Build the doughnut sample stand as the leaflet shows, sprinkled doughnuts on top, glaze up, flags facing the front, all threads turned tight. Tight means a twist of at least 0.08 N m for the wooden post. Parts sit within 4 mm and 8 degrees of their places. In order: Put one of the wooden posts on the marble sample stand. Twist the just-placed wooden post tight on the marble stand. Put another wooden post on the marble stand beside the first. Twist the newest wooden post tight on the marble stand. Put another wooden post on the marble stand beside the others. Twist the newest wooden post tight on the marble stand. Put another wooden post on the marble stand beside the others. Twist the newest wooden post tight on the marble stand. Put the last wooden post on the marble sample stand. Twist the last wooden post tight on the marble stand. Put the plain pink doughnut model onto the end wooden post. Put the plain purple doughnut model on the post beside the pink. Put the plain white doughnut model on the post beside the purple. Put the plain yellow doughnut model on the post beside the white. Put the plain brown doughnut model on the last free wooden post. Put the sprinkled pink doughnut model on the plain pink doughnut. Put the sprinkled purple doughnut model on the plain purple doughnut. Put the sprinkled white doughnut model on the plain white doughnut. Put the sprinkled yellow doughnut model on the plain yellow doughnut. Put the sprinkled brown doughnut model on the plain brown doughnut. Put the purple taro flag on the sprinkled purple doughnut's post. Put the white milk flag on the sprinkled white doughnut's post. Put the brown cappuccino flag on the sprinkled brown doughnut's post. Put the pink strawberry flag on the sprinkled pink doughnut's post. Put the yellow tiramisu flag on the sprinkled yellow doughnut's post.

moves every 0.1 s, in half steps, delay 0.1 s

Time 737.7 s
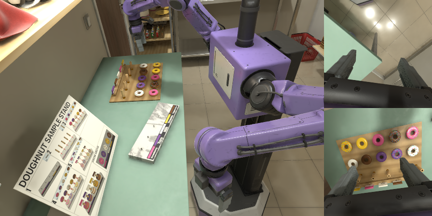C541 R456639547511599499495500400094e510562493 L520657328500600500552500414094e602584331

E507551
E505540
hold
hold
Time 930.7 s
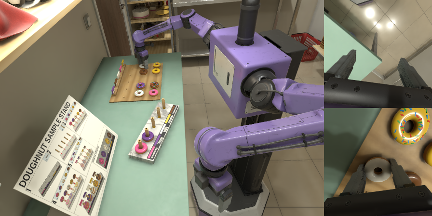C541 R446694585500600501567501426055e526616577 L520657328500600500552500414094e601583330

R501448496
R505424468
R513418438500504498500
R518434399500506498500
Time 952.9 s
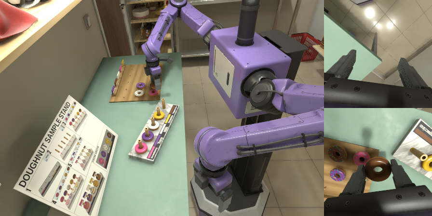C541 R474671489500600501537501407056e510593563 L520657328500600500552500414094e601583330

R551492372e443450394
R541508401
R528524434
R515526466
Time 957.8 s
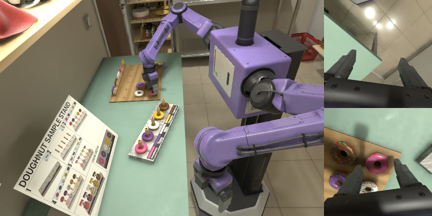C541 R467687504500600500546500411070e512603568 L520657328500600500552500414094e601583330

R498508500
R498520500
R498532502
R500538502
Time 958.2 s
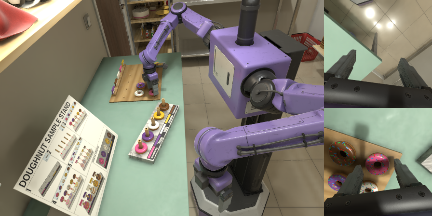C541 R467689504500600500546500411070e512603568 L520657328500600500552500414094e601583330

R500532502
hold
hold
R502502500
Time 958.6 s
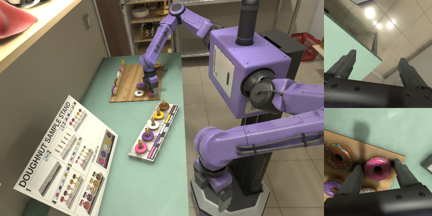C541 R466694504500600500546500411070e510604567 L520657328500600500552500414094e601583330

R502500500500500502480
hold
R500500500
hold
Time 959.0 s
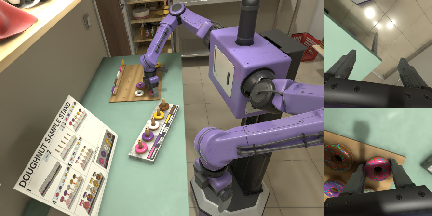C541 R467694504500600500546500411056e510604567 L520657328500600500552500414094e601583330

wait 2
R500478500500500500490
R500454498
R497426478e505478497
R498412453e489462480
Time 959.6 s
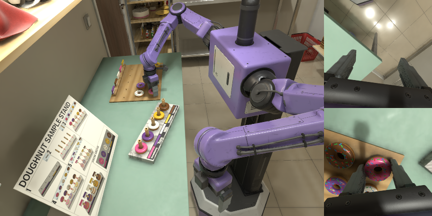C541 R466690504499600500546500411056e511603568 L520657328500600500552500414094e601583330

R496420417500502498500e459444448
R493438389e439436420
R491456371500504498500e428436397
R490466363e430446389
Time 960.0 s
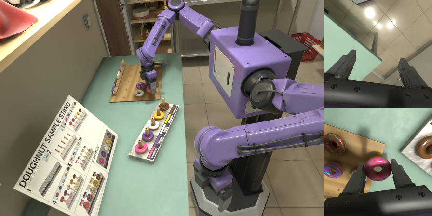C541 R465678492500600500545500411056e507596562 L520657328500600500552500414094e601583330

R491470361498504500500e437452383
R493474358498504500500e442464380
R493476358e450472378
R492478356498504500500e455482375
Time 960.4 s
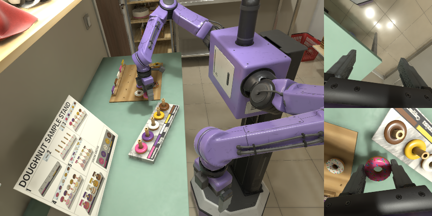C541 R464673470500600501543501410056e496588544 L520657328500600500552500414094e602583330

R492482356e464490375
R492484356498504500500e469498374
R493486358e477504372
R490488357e484510372
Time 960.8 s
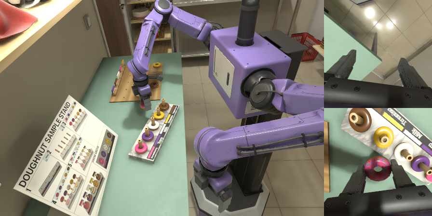C541 R462670448500600501541501409056e489585524 L520657328500600500552500414094e601583330

R490490357498504500500e491518371
R490494357e497526369
R490496357498504500500e505534370
R491500359e513544368
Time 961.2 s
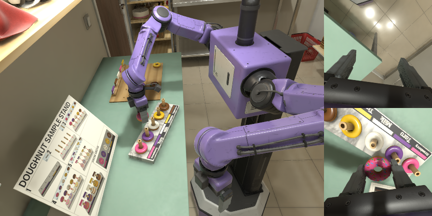C541 R460669426501600501540501408056e487587503 L520657328500600500552500414094e601583330

R490504365498504502500e522550372
R491508379e527554383
R494520411
R495530444
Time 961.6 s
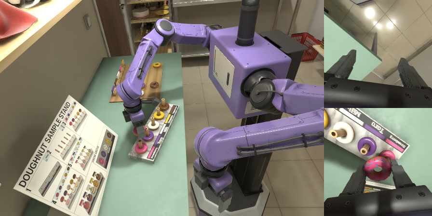C541 R458669405501600501538501408056e489595482 L520657328500600500552500414094e601583330

R496528474
hold
hold
hold
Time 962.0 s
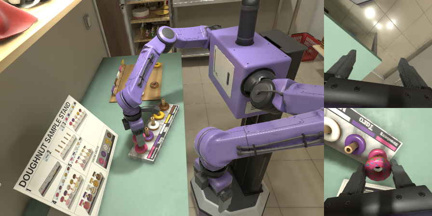C541 R458673400500600500538500407056e491600475 L520657328500600500552500414094e601583330

hold
R498510500
R498522500
R498532502
R498536502
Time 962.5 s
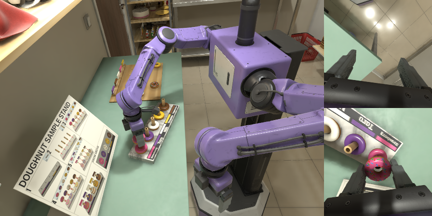C541 R458674400500600501538501407056e491601474 L520657328500600500552500414094e601583330

R498538500
R500542500
R500540500
R500534500
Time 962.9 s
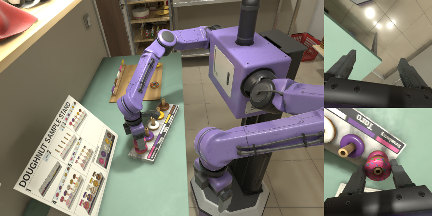C541 R458681400500600501538500407056e491603474 L520657328500600500552500414094e601583330

R500522500
hold
hold
hold
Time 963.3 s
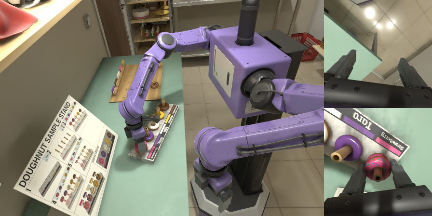C541 R458685400500600500538500407056e490605473 L520657328500600500552500414094e601583330

R500502502500500500510
hold
hold
R500498500
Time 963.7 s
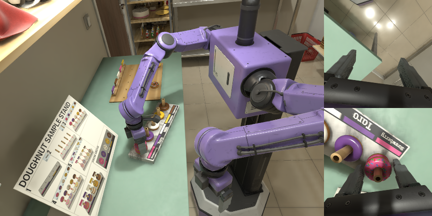C541 R458685400500600500538500407066e490605473 L520657328500600500552500414094e601583330

hold
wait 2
R500478500
R500452502500500500504e498480511
R498418511
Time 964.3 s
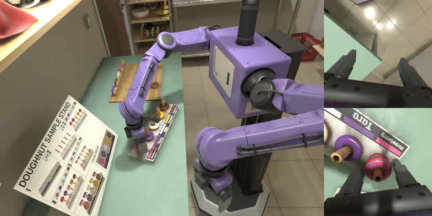C541 R458685400500600500538500407066e490605473 L520657328500600500552500414094e601583330

R498402527
R492420563500498500500
R489454599500496498500e475442600
R486488628500494498500e470456624
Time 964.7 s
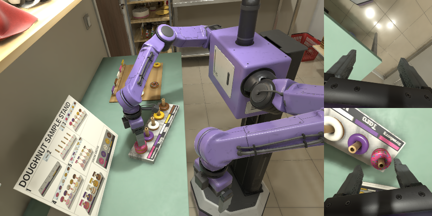C541 R457672403499600500538500408070e490597478 L520657328500600500552500414094e601583330

R485506641e472468631
R484514645500494498500e480476632
R486516645502494500500e488484628
R487518644502494500500
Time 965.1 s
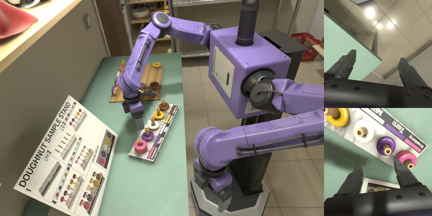C541 R455670423500600499541499409070e486591498 L520657328500600500552500414094e601583330

R487518644502494500500
R486518645e509502623
R486518647502494498500
R486518647
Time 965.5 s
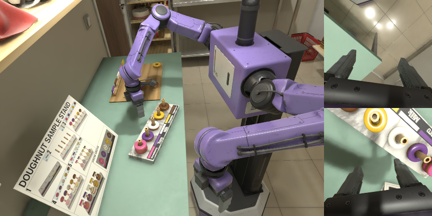C541 R453673446499600499544500410070e486589518 L520657328500600500552500414094e602583330

R486520647502494500500e528518617
R486520645502494500500
R486520645502494500500
R486520645502494498500
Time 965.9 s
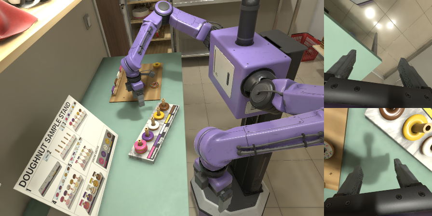C541 R451676468500600499546500411070e491591537 L520657328500600500552500414094e602583330

R486520645e552534601
R486520645502494500500e557540600
R486520645502494500500
R486520645
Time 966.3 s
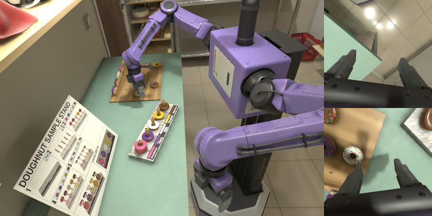C541 R449678491500600499549499413070e499596553 L520657328500600500552500414094e602583330

R485520643502494500500
R485522635
R488526622500494500500e551546552
R492534590
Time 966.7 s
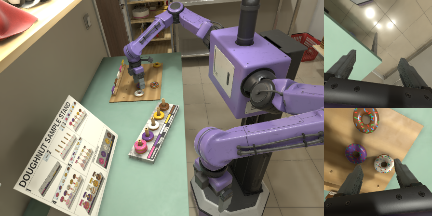C541 R447681513500600500552500414070e508602565 L520657328500600500552500414094e601583330

R495540559
R498532529502500500500
hold
hold
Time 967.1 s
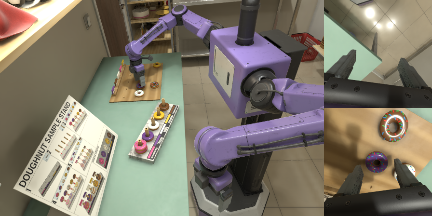C541 R446687525500600499553499415070e513607570 L520657328500600500552500414094e601583330

hold
hold
R500514500
R498528500
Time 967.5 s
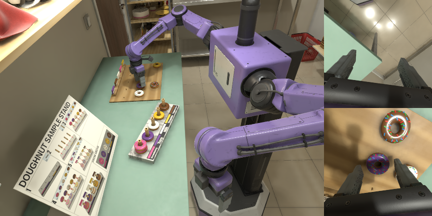C541 R446688525500600500553500415070e513607570 L520657328500600500552500414094e601583330

R498538500
R498536500
R500526500
hold
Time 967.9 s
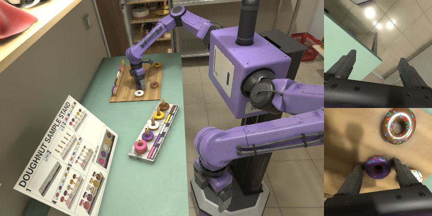C541 R446693525500600500553500415070e511608569 L520657328500600500552500414094e601583330

hold
R502500500500500500480
hold
R500500500
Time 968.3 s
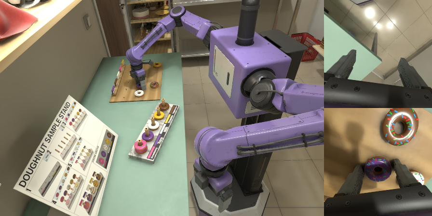C541 R446694525500600500553500415056e511608568 L520657328500600500552500414094e601583330

hold
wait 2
R500476500500500500490
R501452496
R504426474
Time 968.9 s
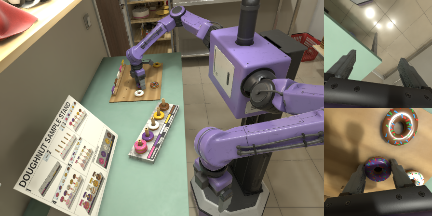C541 R446693525500600500553500415056e511608568 L520657328500600500552500414094e601583330

R510416446500502500500
R517428410500504500500e478464474
R523450382500506500500e460460458
R525470365500506500500e446458441
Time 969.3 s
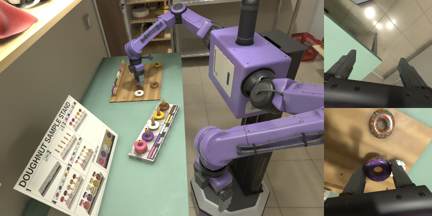C541 R447681517500600500552500414056e511604568 L520657328500600500552500414094e601583330

R526480359500506500500e441456431
R527482357498506500500e441456421
R527482357498506500500e444456414
R529482356498506500500e444462406
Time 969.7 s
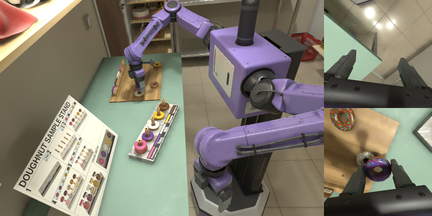C541 R451677495500600501549501413056e502597558 L520657328500600500552500414094e601583330

R527484357498506498500e447468399
R527484355498508498500e451470394
R525484355e458472388
R527484355498508500500e464476385
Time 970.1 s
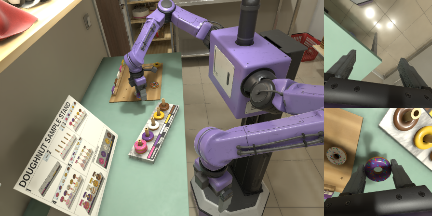C541 R455675472500600501545500411056e494591543 L520657328500600500552500414094e601583330

R527484355e471480381
R527484355498508500500e477486380
R527484355498506500500e484490374
R527484355498506500500e490498375
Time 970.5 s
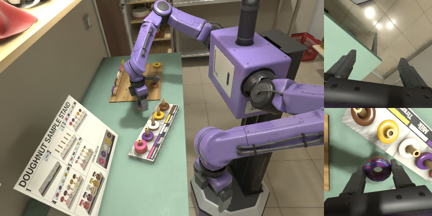C541 R458672449500600501542500409056e488587524 L520657328500600500552500414094e601583330

R527486357498506500500e497504376
R524488361498506500500e502510381
R523494374498506500500e506514390
R516508406e505518415
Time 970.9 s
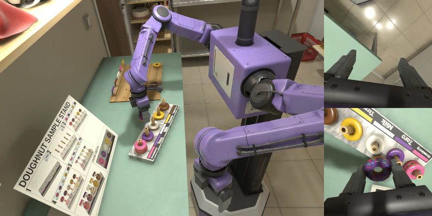C541 R462670427501600501539501408056e487587504 L520657328500600500552500414094e602583330

R511522438e504520444
R504524470e500518471
hold
hold
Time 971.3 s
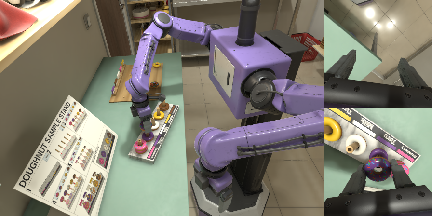C541 R464673417500600500538500407056e487590493 L520657328500600500552500414094e601583330

hold
hold
R502512500
R502522500
R502532500
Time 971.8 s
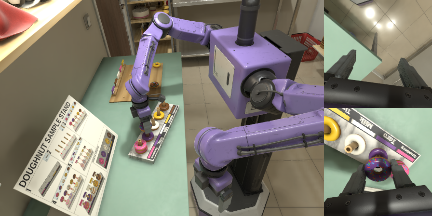C541 R464673417500600500538500407056e487591492 L520657328500600500552500414094e602583330

R500536500
R498540500
R498544502
R500542500e493524495
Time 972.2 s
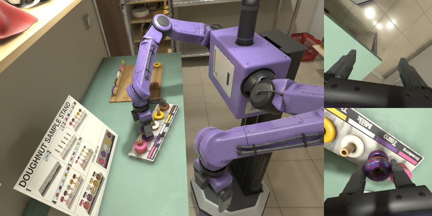C541 R464679417500600500538500407056e486593491 L520657328500600500552500414094e602583330

R500534502
R500520500
R500510500
hold
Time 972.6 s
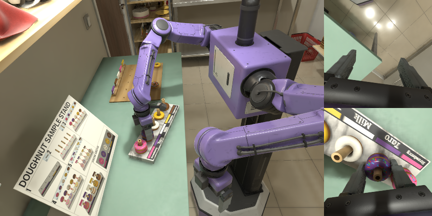C541 R464685417500600500538500407056e485596490 L520657328500600500552500414094e602583330

hold
R500502500500502500510
hold
hold
